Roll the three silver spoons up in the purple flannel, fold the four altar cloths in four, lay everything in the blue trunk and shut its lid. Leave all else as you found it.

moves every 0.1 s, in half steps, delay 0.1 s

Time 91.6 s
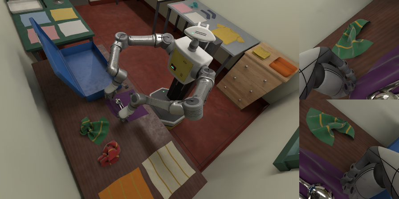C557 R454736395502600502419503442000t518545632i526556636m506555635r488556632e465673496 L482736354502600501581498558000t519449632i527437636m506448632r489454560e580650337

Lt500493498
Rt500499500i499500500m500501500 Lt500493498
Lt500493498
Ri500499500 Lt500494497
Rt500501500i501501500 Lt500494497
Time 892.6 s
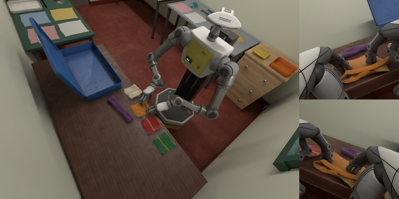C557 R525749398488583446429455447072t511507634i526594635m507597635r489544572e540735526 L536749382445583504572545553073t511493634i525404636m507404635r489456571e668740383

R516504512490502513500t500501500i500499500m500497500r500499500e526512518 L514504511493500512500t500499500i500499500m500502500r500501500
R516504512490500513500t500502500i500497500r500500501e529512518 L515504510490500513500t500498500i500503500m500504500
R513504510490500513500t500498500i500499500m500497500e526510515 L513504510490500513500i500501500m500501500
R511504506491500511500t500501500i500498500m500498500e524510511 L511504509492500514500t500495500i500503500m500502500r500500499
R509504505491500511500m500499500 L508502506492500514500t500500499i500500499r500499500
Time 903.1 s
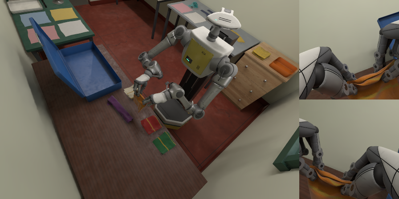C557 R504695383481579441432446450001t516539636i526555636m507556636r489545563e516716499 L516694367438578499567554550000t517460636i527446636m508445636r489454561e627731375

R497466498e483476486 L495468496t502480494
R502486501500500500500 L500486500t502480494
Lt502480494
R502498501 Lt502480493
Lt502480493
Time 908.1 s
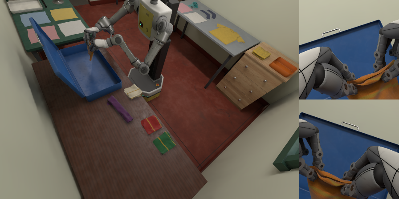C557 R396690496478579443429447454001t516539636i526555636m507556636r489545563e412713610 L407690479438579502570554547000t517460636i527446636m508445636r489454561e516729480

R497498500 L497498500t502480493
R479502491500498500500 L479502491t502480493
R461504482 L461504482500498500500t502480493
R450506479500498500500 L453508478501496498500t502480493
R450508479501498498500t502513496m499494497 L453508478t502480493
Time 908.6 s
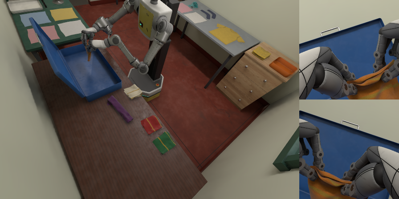C557 R389692493479579443430447453001t516539636i526555636m507556636r489545563e411711610 L400692476439579502570553548000t517460636i527446636m508445636r489454561e512727480

R455508480t502514496i498494498m499493497r500501499 L458508479t502480493
R458508479500498500500t502515495i498493498r500501498e488482496 L459506481500498500500t502480494
R459508481498496499500t502517495m500492497 L462508480501498498500t502480494
R460510483t502518494i497492497m499492496r500501498 L464510482501498498500t502480494
R464512484501498498500t502519494i497492497m499491496 L465512483501498498500t502480493
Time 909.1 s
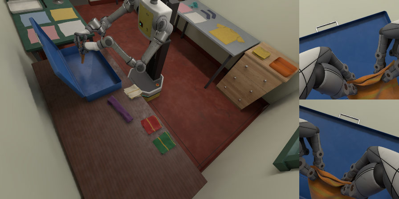C557 R377695487482580443430448451000t516539636i526555636m507555636r489546561e408707608 L389695471440580502570551549000t517460636i527446636m508445636r489454561e506723480

R468512482t502520494 L468512482t502480493
R471510482501500498500t502520494 L472510483500498500500t502480493
R474512485501500498500t502520493 L475512483501498498500t502480493
R476512486501500498500t502519494 L478514483t502480493
R478514485501500498500t502515496i499495498m499494497 L480514484501500498500t502480493
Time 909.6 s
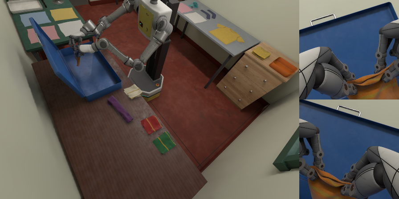C557 R369699483483581444430450449000t516538636i525554636m507555636r489547560e407705605 L381699466442581502571550551000t517460636i527446636m508445636r489454561e501720480

R481514485501500498500t502513497m500495498r500499501 L481514485501500498500t502480493
R481516485501500498500t502514496m500494497 L481514485501500498500t502480494
R481516485501500498500t502514496r500499502 L481518485502500497500t502480494
R481518488502500497500t502514496m499494497 L483518486502500497500t502480494
R483520489t502514496 L484518488502500497500t502480493
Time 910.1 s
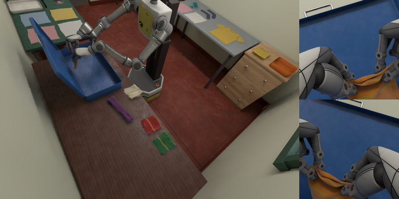C557 R364703478486582445429453448000t516537636i526553635m508555636r489546562e407703601 L375704462444583504572547551000t517460636i527446636m508445636r489454561e499718480

R483520489502500497500t502514496r500500501 L484520488t502480493e492488491
R486520489502500497500t502514496 L486520489502500497500t502480493e495486481
R487522490502500497500t502515496 L489522489t502480493e494486485
R489524491502500497500t502514497 L487522490502500497500t502480493e493488492
R491522493502500497500 L491524493502500497500t502480493e493486489
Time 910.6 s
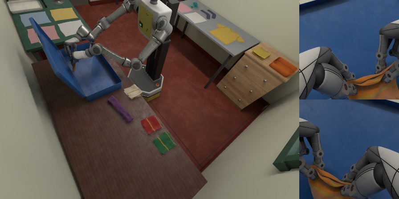C557 R359710475488584447427457447000t516537636i526553635m507555636r489546563e408703598 L371710459446584505573544552000t517460636i527446636m508445636r489454561e497715477

R492524494502502497500t502514496 L492524494504500495500t502480493e495490491
R494522495502502497500t502514496 L495522493t502480494e492492497
R497512498 L498512496501500498500t502480494
Lt502480493
Lt502480493
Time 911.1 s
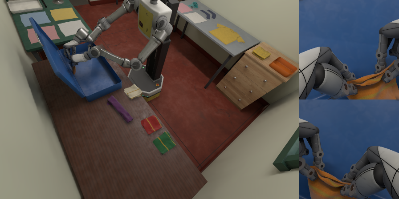C557 R358715474490585449426459447000t516537636i526553635m507555636r489546563e408703596 L369715458448585507574541553000t517460636i527446636m508445636r489454561e497714476

Lt502480493
L502498501t502480493
Lt502480493
Lt502480493
Lt502480494
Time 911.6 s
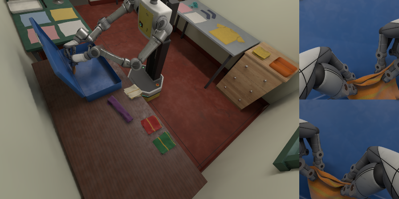C557 R358715474490585449426459447000t516537636i526553635m507555636r489546563e409703596 L369715458448585507574541553000t517460636i527446636m508445636r489454561e497714476

Lt502480494
Lt502480494
Lt502480493
Lt502480493
R502504501 L502504501t502480493
R502516501498498499500 L502514501t502480493
R502524501 L502522501t502480493
R502524504e503506500 L502524501t502480493
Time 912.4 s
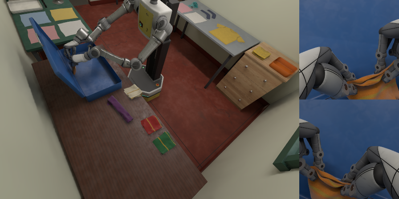C557 R358717474490585448426459447000t516537636i526553635m507555636r489546563e409704596 L369717458448585507574541553000t517460636i527446636m508445636r489454561e497715477

R505520504501500498500 L506522502503498500500t502480493
R508520506 L509520505t502480494
R514520508501500498500 L514518508501500498500t502480494
R517518514502500497500 L516518512502500497500t502480494
R519516515502500497500 L519518515502500497500t502480493
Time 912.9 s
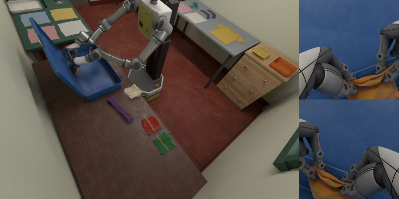C557 R360723475492586449425461446000t516537636i526553635m507555636r489546563e411707598 L371723459449586508574540554000t517460636i527446636m508445636r489454561e500718478

R517516514502500497500 L519516515502500497500t502480493
R519518512 L519516512t502480493
R519516512502500497500 L517518511502500497500t502480493
R517518511 L517518511t502480493
R516518512502500497500 L517516511502502497500t502480493
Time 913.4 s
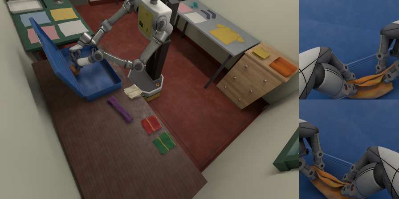C557 R364728479494587451424464446000t516537636i526553635m507555636r489546563e413710601 L375728462451587509575536555000t517460636i527446636m508445636r489454561e503722480

R519518512 L517518511t502480493
R517514511502498497500 L517516511501500496500t502480494
R516516512 L517516514t502480494
R517516514501500498500 L517516514502500497500t502480494
R517516514501500498500 L519516512t502480493
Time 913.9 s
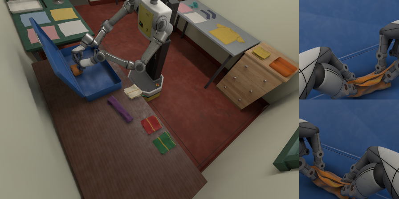C557 R368733482496588452424467445000t516537636i526553635m507555636r489546563e414713604 L380733465453588511576534555000t517460636i527446636m508445636r489454561e507725482

R519514512502500497500 L517514511501500498500t502480493
R519514512 L519514512501500498500t502480493
R519514512501500498500e503506510 L517516514502500497500t502480493
R517514514501500498500 L517514514t502480493
R517514514502500497500 L519514512501500498500t502480493
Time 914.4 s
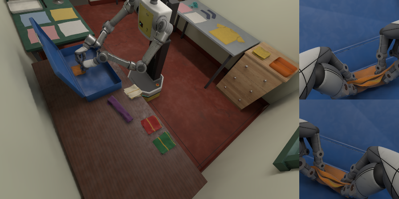C557 R372737485497589454423469444000t516537636i526553635m507555636r489546563e416716607 L384737469455589512577531556000t517460636i527446636m508445636r489454561e510728484

R519514515 L520514513501500498500t502480493e514506498
R520514513501500498500 L520514513502500497500t502480494e514506498
R515510510501500498500 L515510510t502480494
R508504506 L508504506t502480494
Lt502480493
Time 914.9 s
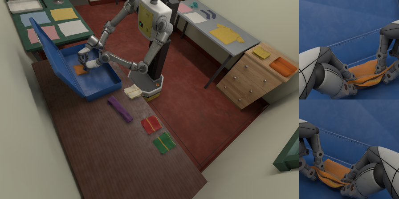C557 R376741488499589455422471444000t516537636i526553635m507555636r489546563e418718610 L388741471457589513577529556000t517460636i527446636m508445636r489454561e514730484

Lt502480493
Lt502480493
Rt502513496i499497499m499495497r500499501 Lt502482494i497508497m498508496
Rt501509497i500501500m500499498r500499504 L503498500t501489496i498503498m498503497r500501504
R504498501t501507498i500503500m500501499r500498507 L504498501500502500500t501494498i498499499m499500498r500501507
Rt501503498i501510501m500506499r500499506 L504498501t500499499i499494500m499495499r500502510
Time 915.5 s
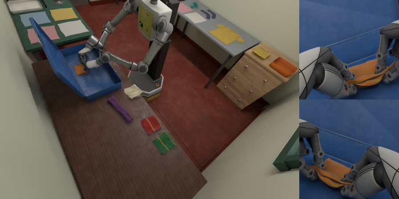C557 R377741488499589455422471444001t516537636i525553635m507556636r489544567e418718610 L388741472457589514578529556000t517459635i526444636m507444636r489455565e514730484

R504498501t501506498i500506499m500503499r500499504 L504498501t501497499i499498500m500498500r500502507
R503498502t500502499i500509498m500506500r500500502 L504498501t500501499i499496500m500496500
R505498504t500501499i500502499m500502500 L505496504t500500499i500498500m500498500
R505496504501500498500t499496500i500504501m500504500 L505496504500500497500t499505499i500495500m500495500
R505496504502500497500t499495500i500502501 L505498504501500496500t500502500i500498500m500498500
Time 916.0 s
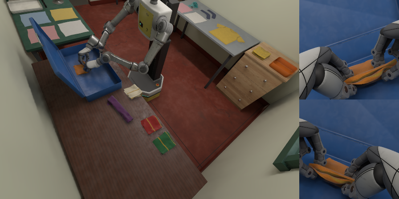C557 R377741488500589455422472444005t517541634i526563635m507562635r489543571e418718610 L389741472458590514578528556005t517460634i526438636m507438635r489457571e515730484

R504496501502500497500t499492500i500505500m500506500 L503498502502500497500t499505500i500496500m500496500
R506498502502500497500t499497500i500502500m500503500 L505496504504500495500i500498500m500498500
R506498502504500495500t499495500i500505500m500505500 L505496504504500495500t499506500i500495500m500495500
R506496505504500495500t500498500i500503500m500502500 L505496504504500495500t500502500i500498500m500498500
R506496505504500495500t499495500i500505500m500505500 L508498503504500495500t499504500i500495500m500495500
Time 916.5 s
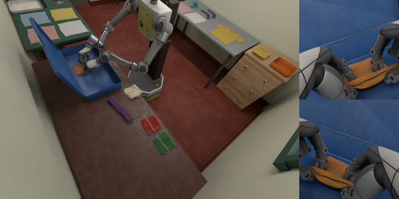C557 R378741489503591458421476443020t516533634i526569635m507569635r489543571e417717610 L390741473461591516579524556017t516466634i525433636m507433635r489457571e514729483

R506496505504500495500t500498500i500502500m500502500 L508496503504500495500t500502500i500498500m500498500
R509498505505500494500t499495500i500505500m500505500 L509498505504500495500t499505500i500495500m500495500
R511496506506500492500 L509498507505500494500t499506500i500495500m500495500
R513496510506500492500 L514498511506500489500
R516494512507500491500 L516494512506500489500
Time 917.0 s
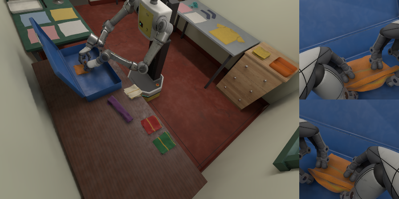C557 R381741491508592462420483443031t515527634i526574635m507574635r489543571e415716610 L392741474467592520580516557030t515473634i525426636m507426635r489457571e513729483

R517496514509500489500 L519494512507500491500
R519496512507500491500 L519496512507500491500
R520496513506500492500 L520496513507500491500
R519496515505500494500 L519494512505500494500
R517494514504498495500 L519494512504500495500
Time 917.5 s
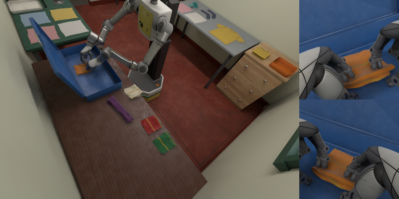C557 R385740494516593467419493442031t515527634i526575635m507575635r489543571e414715611 L397740478474593526581507558032t515474634i525426636m507426635r489457571e513729482

R517490511 L516490512
R517480511e492492507 L516482512
R515472510t500499500i500501500m500501500e491490505 L514472511i500499500m500499500
R509466507e490488500 L511466506
R505460504499500502500t500498500i500502500m500502500e488486496 L506460502t500502500i500498500m500498500
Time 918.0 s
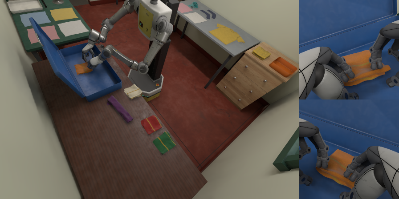C557 R389735497517593468419494441032t515527634i526575635m507575635r489543571e412713613 L400735480475593526581506558032t515474634i525425636m507425635r489457571e514729482

R503456500 L502454501498502503500
R503448500498500503500t499497500i500502500m500503500 L502448501496500505500t500503500i500497500m500497500
R502442501495500506500 L503442502495500506500
R503436502494500508500t499497500i500503500m500503500 L503436502494500508500t500502500i500497500m500497500
R503430502493500509500 L503430502493500509500t500502500
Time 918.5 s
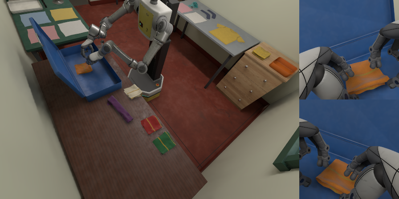C557 R389722497513593465419489442039t514523634i526578635m507579635r489543571e409709613 L401721480471593523581511558039t514477634i525421636m507421636r489457571e511726480

R504424501491500511500t500497500i500503500m500502500 L503424502493500509500t500503500i500498500m500498500e482478481
R503418502491500511500 L503420502491500511500i500498500m500498500
R503434502494500511500 L503434502493500509500
R503464502 L502464501
R503490500 L503490500
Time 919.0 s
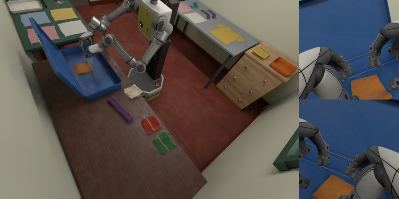C557 R389705497505591460421479443044t514521634i526581635m507581635r489543571e406705612 L401705480463591517579521557044t514479634i526419636m507419636r489457571e507721477

hold
hold
L502498501
hold
R504500501
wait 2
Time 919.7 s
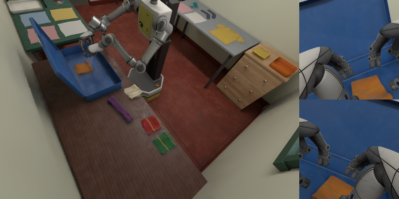C557 R389706497505591460421479443044t514521634i526581635m507581635r489543571e406705611 L401705480464591517579521557044t514479634i526419636m507419636r489457571e507722477

hold
B500502500
B498508500
B496518501
R505496497500500500500 B494528502
B493537503
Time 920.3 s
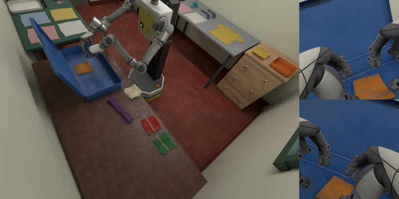C557 R394706492505591459421479443044t514521634i526581635m507581635r489543571e411705606 L405705476464592517579521557044t514479634i526419636m507419636r489457571e512722472

R505498497 B491546503
B489553503
B488558503
B487563504
B486567504
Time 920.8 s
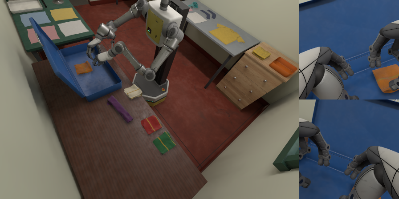C557 R416706470506591459421479442044t514521634i526581635m507581635r489543571e431705585 L427705454463592517579521558044t514479634i526419636m507419636r489457571e534722452

B485570504
B485571505
B485570505
B486567504
B487564504
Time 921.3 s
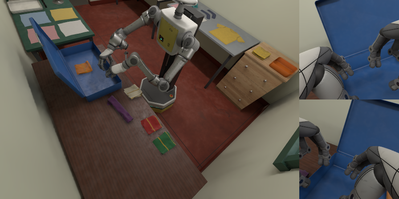C557 R445706442506591460422479440044t514521634i526581635m507581635r489543571e458705558 L457705426463591516578521559044t514479634i526419636m507419636r489457571e562722426

B488559504
B489554503
B490547503
B492539503
B494529502
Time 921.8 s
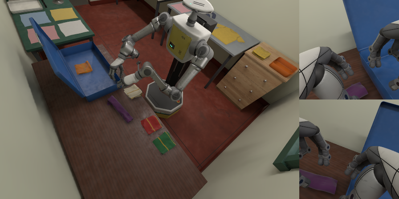C557 R466706422507591460423479439044t514521634i526581635m507581635r489543571e478705537 L478705406463591516577521560044t514479634i526419636m507419636r489457571e584722407

B496520501
B498511500
hold
hold
hold
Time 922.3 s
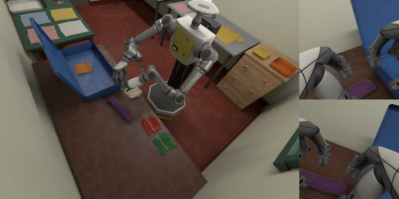C557 R470706418507591460423479439044t514521634i526581635m507581635r489543571e482705534 L482705402463591516577521560044t514479634i526419636m507419636r489457571e588721403

hold
hold
R520510510501502508500t500498500i500501500m500502500 L519510508501502508500t500502500i500499500m500499500
R534522522503506515500 L536522518502506517500
R546528526502506520500t500497500i500503500m500503500 L547530524502506520500t500503500i500498500m500498500
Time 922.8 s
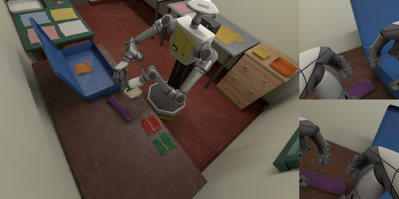C557 R473708420501592461423476441046t513519634i526582635m507582635r489543572e484708535 L485708404458589517577525559046t513481634i526418636m507418636r489457571e594726405

R546528526502506520500t500499500i500502500m500501500 L545528523502506520500t500501500m500499500
R543530523502506520500t500497500i500503500m500503500 L544530522504506518500t500503500i500497500m500497500
R540530524504506518500t500499500i500501500m500501500 L542532521504508518500t500501500i500499500m500499500
R541528525504506518500t500497500i500503500m500503500e521524509 L544532522504508518500t499503500i500497500m500497500
R543528526504506518500t500499500i500501500m500501500e521524509 L543530523502506520500t500501500i500499500m500499500
